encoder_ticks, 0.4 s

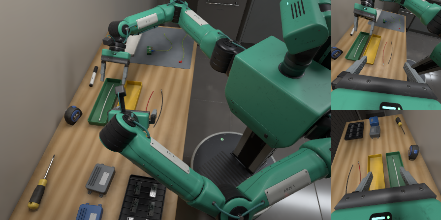R joints 100 101 -89 115 -64 59 -37, 486 -476 135, 54 49 -68, 71 -70 6, 80. L joints 80 -9 -48 66 -74 97 -52, 520 -215 228, -51 -58 -63, -75 67 0, 110. Torso joints 507. Camera 704 202 830, -35 -49 -80, -81 58 0
3189,3199,1036,3360,1323,2723,1628,80,2960,1951,1506,2804,1209,3156,1452,110,507

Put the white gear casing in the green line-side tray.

3197,3218,1068,3393,1328,2750,1656,110,2960,1950,1506,2803,1209,3156,1451,110,507
